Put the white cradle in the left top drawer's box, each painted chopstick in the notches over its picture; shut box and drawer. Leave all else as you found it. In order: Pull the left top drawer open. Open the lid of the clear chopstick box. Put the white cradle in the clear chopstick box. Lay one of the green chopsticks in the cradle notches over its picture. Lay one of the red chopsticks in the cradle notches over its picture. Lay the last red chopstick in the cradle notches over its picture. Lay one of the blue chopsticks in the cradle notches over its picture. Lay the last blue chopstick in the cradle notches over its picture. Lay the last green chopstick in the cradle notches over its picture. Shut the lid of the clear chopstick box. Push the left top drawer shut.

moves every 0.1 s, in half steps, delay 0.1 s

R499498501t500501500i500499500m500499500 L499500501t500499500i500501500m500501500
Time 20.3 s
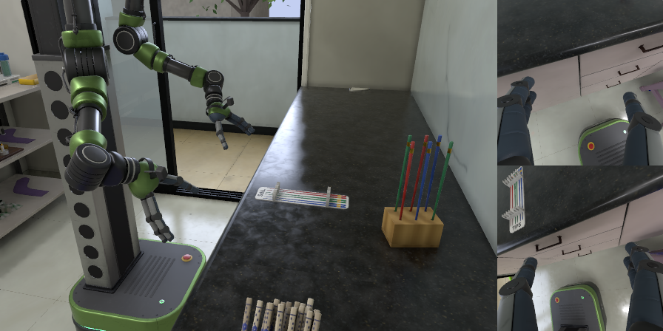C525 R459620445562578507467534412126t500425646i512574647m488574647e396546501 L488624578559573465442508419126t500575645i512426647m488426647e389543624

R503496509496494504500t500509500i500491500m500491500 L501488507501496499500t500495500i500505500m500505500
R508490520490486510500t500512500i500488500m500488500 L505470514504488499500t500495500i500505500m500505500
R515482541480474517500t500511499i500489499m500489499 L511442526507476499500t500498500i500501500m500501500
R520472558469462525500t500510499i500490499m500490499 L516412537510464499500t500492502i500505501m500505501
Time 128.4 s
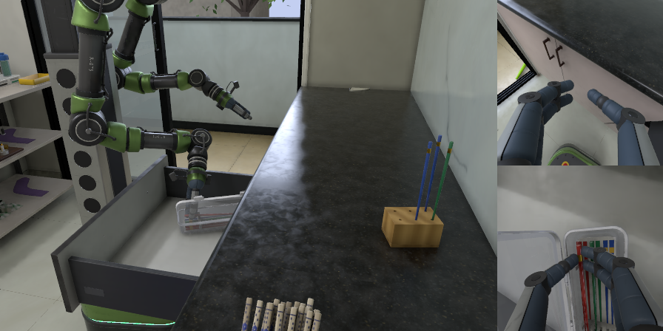C525 R452666516484594470478526594001t500490645i512509647m488509646e382590518 L496619630571564527536500407020t500520645i512482647m488482647e364580643

hold
hold
R500500500498500504500
R500500500498500507500
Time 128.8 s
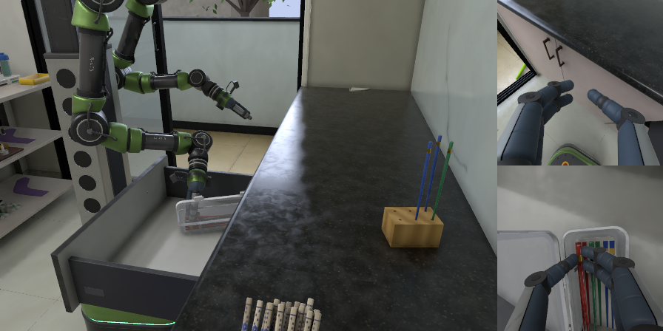C525 R452667516483594470478526594001t500490645i512509647m488509646e383590518 L495619630571564527536500407020t500520645i512482647m488482647e364580643

R501500502499500508500
hold
hold
hold
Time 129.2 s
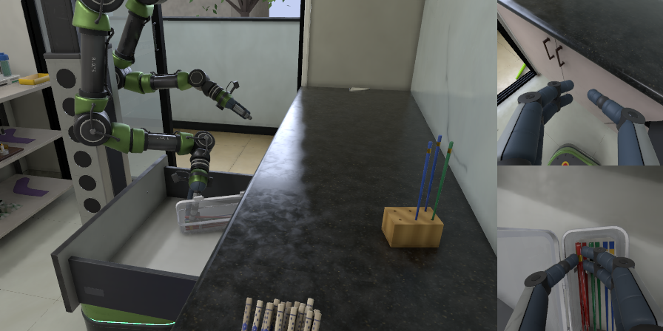C525 R452667516480593470477526594001t500490645i512509647m488509646e384591519 L495619630571564527536500407020t500520645i512482647m488482647e364580643

R499498498
hold
Rt500504499i500496499m500496499
R500500500t500499500i500499500m500499500
Rt500499500i500502500m500501500
Rt500498500i500503500m500503500
Rt500497500i500504500m500504500
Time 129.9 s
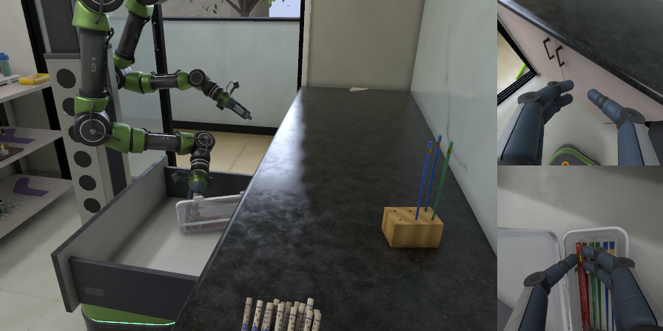C525 R452667516480593470477526594005t500488646i512511647m488511647e384591519 L495619630571564527536500407020t500520645i512482647m488482647e364580643

hold
Rt500497500
hold
hold
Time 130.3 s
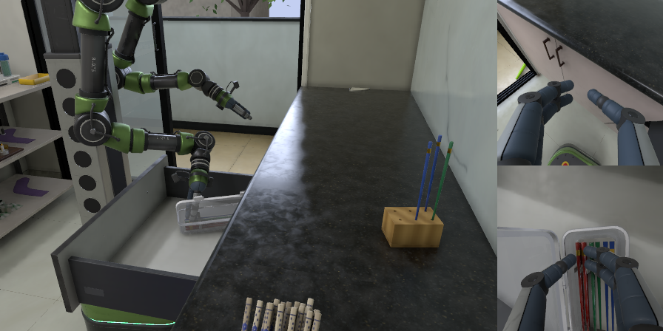C525 R453667516480593470477526594012t500485646i512514647m488514647e384591519 L495619630571564527536500407020t500520645i512482647m488482647e364580643

hold
R501488502
R501468504
R512438509502504496500
R523408515506512491500
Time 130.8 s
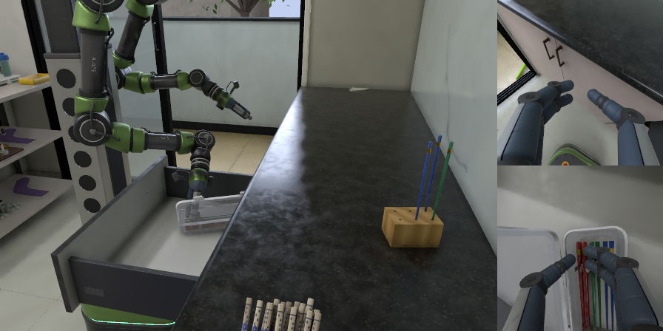C525 R453664516480593470477526594012t500485646i512514647m488514647e384591518 L496619630571564527536500407020t500520645i512482647m488482647e364580643

R549392519515524479500
R573392518525540467500
R592400510534552455500
R600406501538560450500
